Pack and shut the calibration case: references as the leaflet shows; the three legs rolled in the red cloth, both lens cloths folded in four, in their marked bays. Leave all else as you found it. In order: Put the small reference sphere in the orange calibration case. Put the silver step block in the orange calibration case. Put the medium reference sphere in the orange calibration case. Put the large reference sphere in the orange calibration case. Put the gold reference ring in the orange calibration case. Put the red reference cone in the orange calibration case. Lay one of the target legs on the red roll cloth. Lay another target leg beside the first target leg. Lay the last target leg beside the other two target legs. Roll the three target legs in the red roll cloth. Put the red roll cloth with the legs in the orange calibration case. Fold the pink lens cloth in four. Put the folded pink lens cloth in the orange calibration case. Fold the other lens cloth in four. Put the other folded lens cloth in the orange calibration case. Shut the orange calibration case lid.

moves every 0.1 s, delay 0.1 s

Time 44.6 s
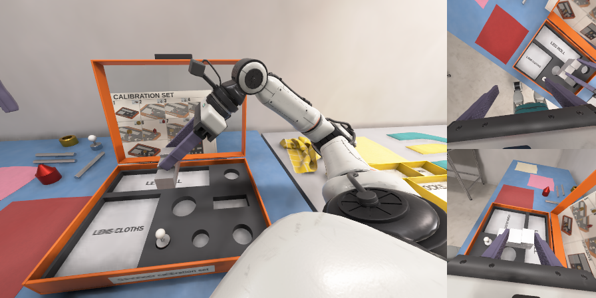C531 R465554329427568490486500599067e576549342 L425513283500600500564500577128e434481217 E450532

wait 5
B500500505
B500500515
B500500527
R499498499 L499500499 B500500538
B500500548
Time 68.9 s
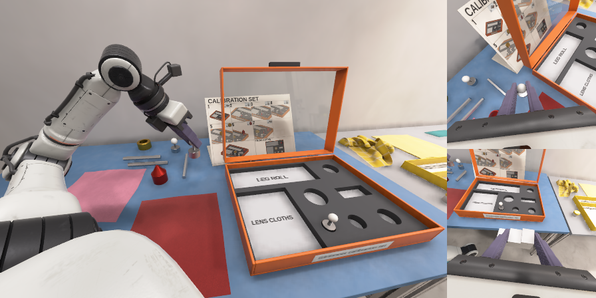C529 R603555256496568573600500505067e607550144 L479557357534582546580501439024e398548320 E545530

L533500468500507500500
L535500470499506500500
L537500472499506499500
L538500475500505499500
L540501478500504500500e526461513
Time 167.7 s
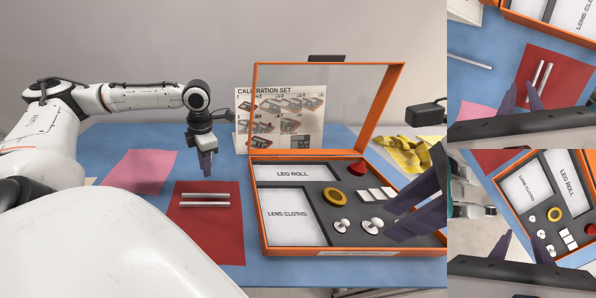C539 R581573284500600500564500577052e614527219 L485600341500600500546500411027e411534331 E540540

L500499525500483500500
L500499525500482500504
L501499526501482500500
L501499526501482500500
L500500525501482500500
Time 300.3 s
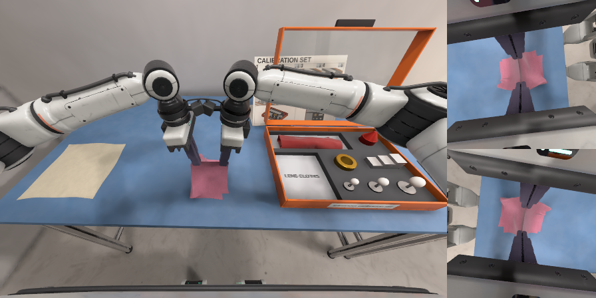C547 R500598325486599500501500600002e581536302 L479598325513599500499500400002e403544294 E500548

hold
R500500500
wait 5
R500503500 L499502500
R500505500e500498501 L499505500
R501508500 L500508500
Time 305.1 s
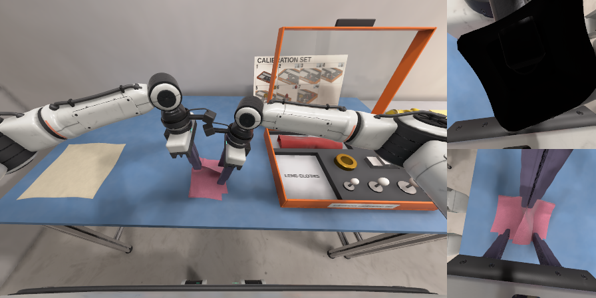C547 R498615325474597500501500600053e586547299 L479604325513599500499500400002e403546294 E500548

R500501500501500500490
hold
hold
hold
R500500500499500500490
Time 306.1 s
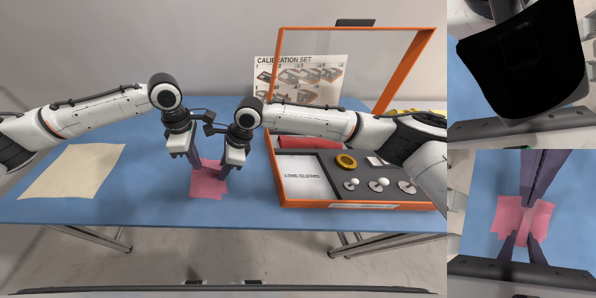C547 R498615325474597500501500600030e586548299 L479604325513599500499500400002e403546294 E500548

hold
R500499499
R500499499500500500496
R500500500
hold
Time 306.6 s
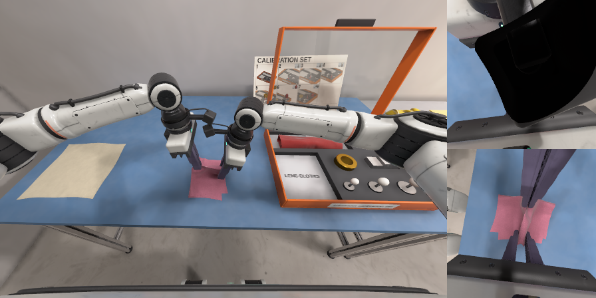C547 R498615325474597501501500600018e587547299 L479604325513599500499500400002e403546294 E500548

hold
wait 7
R500499500500500501500 L500498500
R500498500 L500496500
R500497500500500501500 L500493500
R499496500500500502500 L500492500
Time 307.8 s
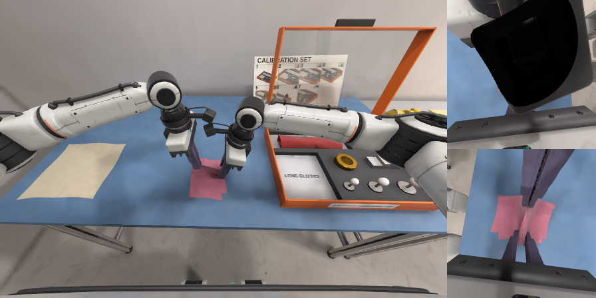C547 R498615325473596501501500600018e587548299 L479603325513599500499500400002e403545294 E500548

R499496500 L500491500
R499496500500500502500 L500490500
R499495500500500502500 L500489500
R500496500500500502503 L500488500
R500496501500500502500 L500489500
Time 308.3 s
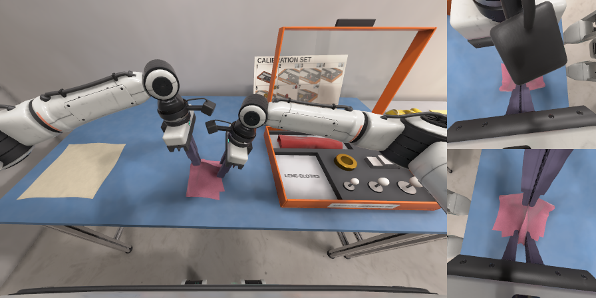C547 R498612325470595501501500600018e589547299 L479598325513599500499500400002e403543294 E500548

R500496500 L500491500
R499497499500500501500 L500494500
R499498500500500501500 L500495500
R500499500500500501497
hold
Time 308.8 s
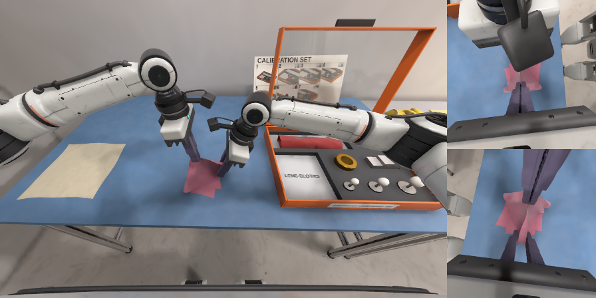C547 R498611325468595501501500600021e590547298 L479593325513599500499500400002e403541295 E500548

R500500500500500500509
hold
hold
hold
hold
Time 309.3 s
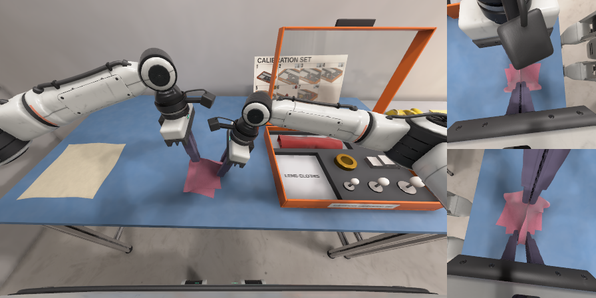C547 R498611325467595501501500600020e590547298 L479594325513599500499500400002e403541295 E500548

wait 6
R500499500 L500498500
R499497500500500501503 L500496500
R499494500500500502500 L500493500
R499493500500500503500 L500491500
R498492500500500503500 L500490500
R498492500500500503500 L500490500
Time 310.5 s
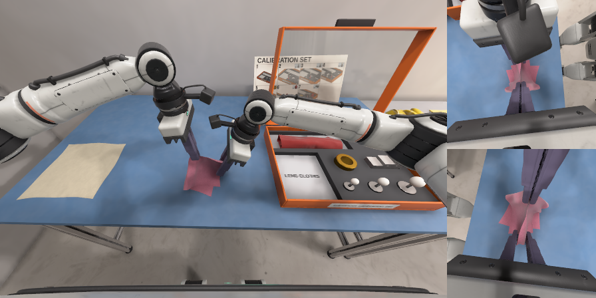C547 R497608325465594501501500600023e591547298 L479591325513599500499500400002e403540295 E500548

R498491500500500503500 L500489500
R498490500500500503503 L500489500
R499491500500500503500e504495499 L500490500
R499493500500500502500 L500491500
R499495500500500502500 L500492500
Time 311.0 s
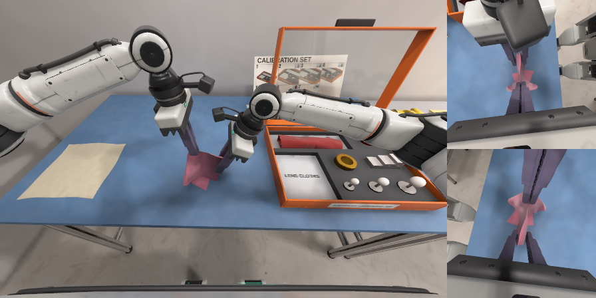C547 R496603325460591501502500600026e593546297 L479585325513599500499500400002e404537295 E500548

R499496500 L500495500
L500498500
hold
hold
hold
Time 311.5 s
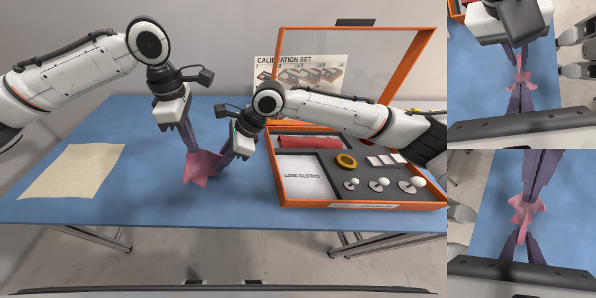C547 R496601325458591501502500600026e594545297 L479582325513599500499500400002e404536295 E500548

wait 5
R498498500500500502500 L499498500500500502500
R495497500500500504500 L499495500500500504500
R494496500500500507500 L499493500500500506500e509484504
R492495500500500508500 L498491500500500508500e511478504
R491494501500500509500 L497488500501500510500e513477504
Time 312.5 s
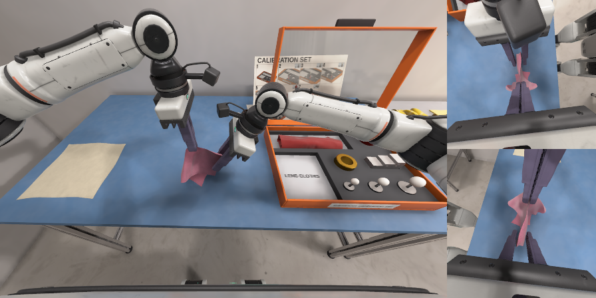C547 R494600325451587501502500600026e596547296 L478580325506600500499500400002e407532296 E500548

R489494500500500511500 L496488501501500511500e517474504
R489493500500500511500 L497489500500500511500e516473502
R489494500500500511500 L497490500500500510500e517474501
R488495500500500511500 L497490500500500511500e518475500
R488496500500500511500 L497491500500500511500e519476499
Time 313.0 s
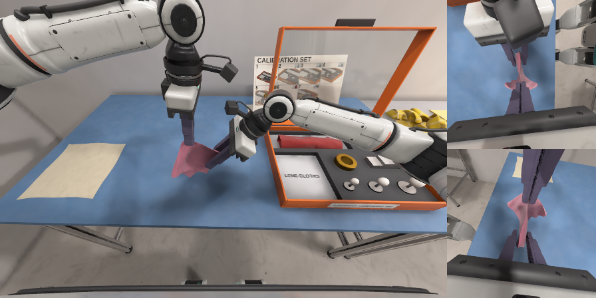C547 R488597325435576501501500600026e599552293 L477574325486599500499500400002e416518298 E500548

R488496500501500511500 L497492500500500511500e520477498
R488495501501500511500 L497493500500500511500e521478497
R488496500500500511500 L497493500501500511500e521480497
R488496501500500511500 L497493500501500510500e521480496
R487496501500500511500 L496494500500500510500e522481495
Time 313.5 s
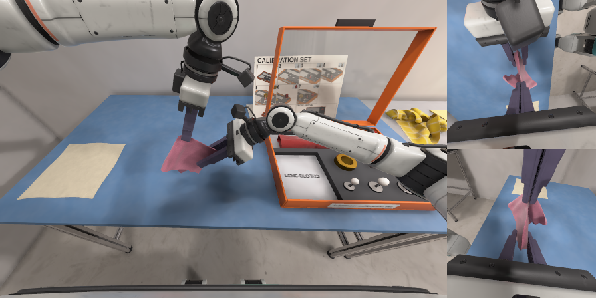C547 R481595325421561501501500600026e601560289 L475570325465594501499500400002e427506297 E500548

R487497499500500511500 L496495501500500511500e523484495
R488497500500500510500 L497495501500500510500e522488496
R490497500500500509500 L498496500500501509500e518491496
R492497500500501507500 L497497500501501507500e514493496
R494498500501501505500 L498498500501500505500
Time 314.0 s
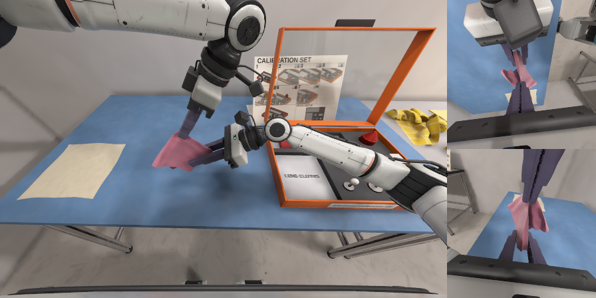C547 R475593325411545501501500600026e599568286 L473568325449586501498500400002e439498295 E500548

hold
R499500500500500501500
L500500500
Le501497498
hold
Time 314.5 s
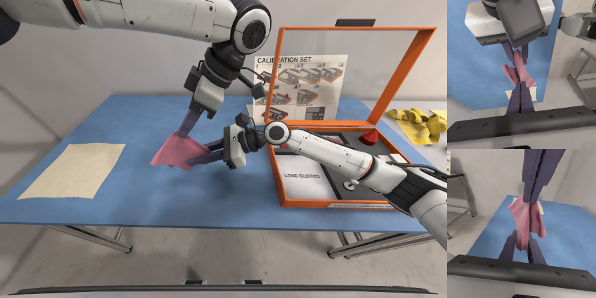C547 R474593325409542502502500600026e599570285 L473567325446584501498500400002e442497294 E500548

hold
hold
hold
hold
hold
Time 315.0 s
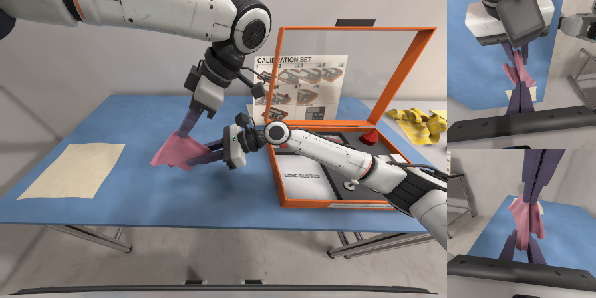C547 R473592325409542502502500600026e599570285 L473567325446584501498500400002e442497294 E500548

hold
hold
hold
hold
R501500500
R505497500 L500500500500500499500
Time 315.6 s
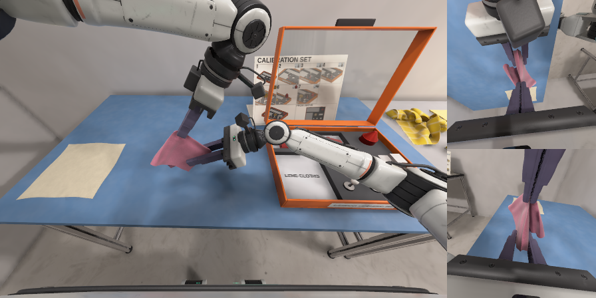C547 R474592325409542502502500600026e599570285 L473567325446584501498500400002e442497294 E500548

R511494500500500500504 Le500495497
R518492500 L501500500500500498500e500492496
R524490499500500500507 L502500500500500497500e497493496
R526488499 L501501500500500496500e495496497
R524489500500499500508 L501501500500500496500
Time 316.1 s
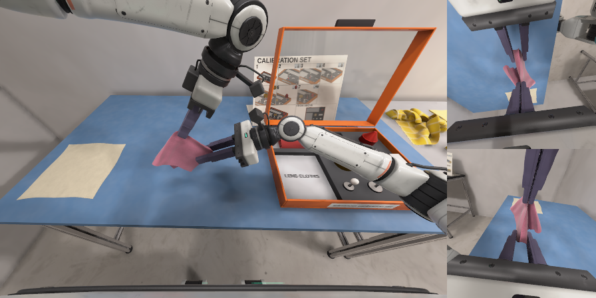C547 R483588325409542502502500600033e605568282 L473567325450586501498500400002e441494293 E500548

R519490500 L500500500500500497500
R515494500 L501501500500500498500
R511497499500500498500 L502502499499500496500
R509499499500500496500 L502503499499500493500
R510500500499500494500 L502504499500500490500
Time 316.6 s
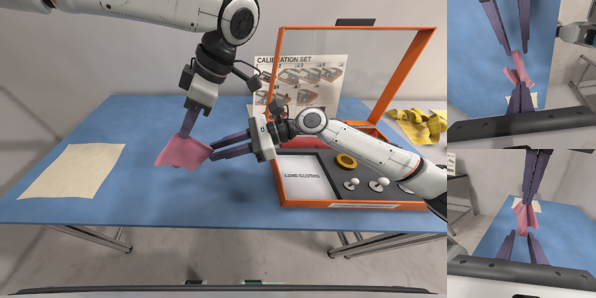C547 R491584325410543502501500600034e611565278 L474568325455589501498500400002e438494292 E500548

R514501500499500492500 L504506499500500487500
R518500499500500491500 L506510499500500484500
R520500498500500490500 L506513501499500483500
R520501498500500489500 L505518506499500483500e470513500
R520501499500500489500 L505522511500499484500e473516501
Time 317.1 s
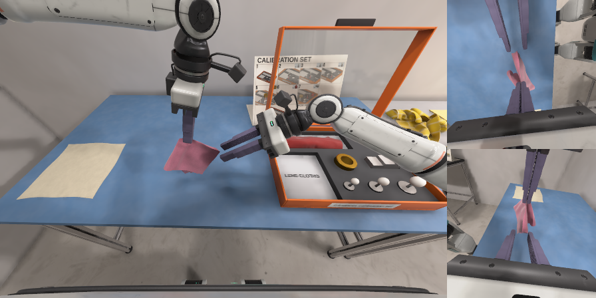C547 R501585324419558502502500600034e615559278 L476573326482598500498500400002e424497292 E500548

R519501499500500489500 L504524514500500487500e481518503
R518501498499500488500 L503524517500500491500
R516502497499499488500e500484505 L502522519500500495500
R513503497500499488500 L502521519
R511503497500500488500 L502520520
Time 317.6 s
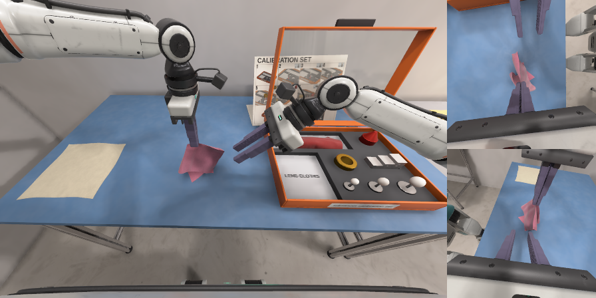C547 R511586323433574501501500600034e616551280 L478586334500600499498499400002e415507294 E500548

R510504497500500488500 L502520520501500500500
R510504497500500488500 L501520520
R510504496499500488500 L501520521
R509503496499500489500 L501520521
R509503497500500489500 L501520520
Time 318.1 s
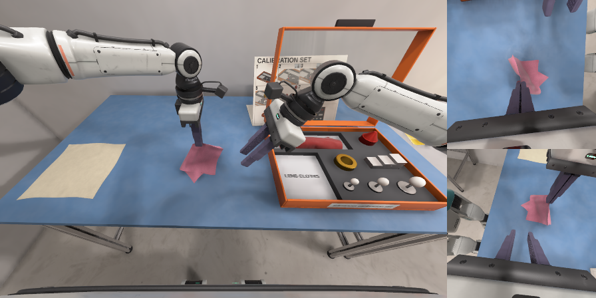C547 R516588321451587501502500600034e613545284 L479597346500600499498499400002e421515299 E500548

R508504496500500488500 L500520520
R507503496500500488500 L500520520e515513506
R507504496500500488500 L500521520
R507504496500500488500 L501520520
R505504495499500490500 L501519518
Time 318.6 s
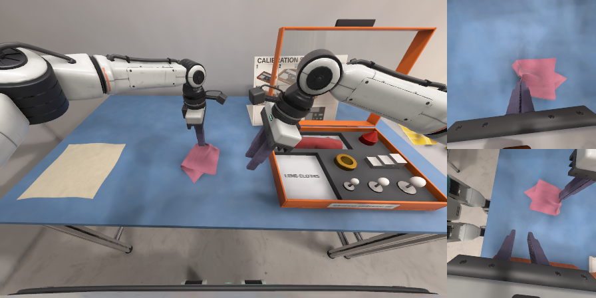C547 R521590319472596501502499600034e608540289 L479609356500600499498499400002e429524303 E500548

R504504496499500491500 L500516516
R503503497500500492500 L500513512
R502502498500500494500 L500509509
L500505505
R500500499
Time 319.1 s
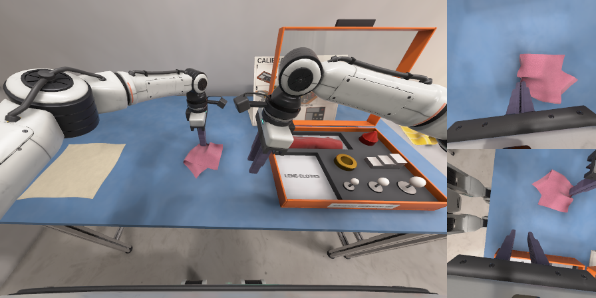C547 R522591317486599500502500600034e602537293 L479616363500600500499500400002e436532304 E500548

hold
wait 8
L500500500500500500514
hold
hold
hold
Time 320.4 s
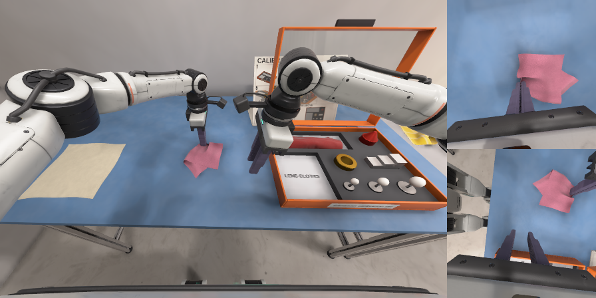C547 R522591317486599500502500600034e602537293 L479616363500600500499500400010e436532304 E500548

hold
hold
L501500500500500500514
hold
hold
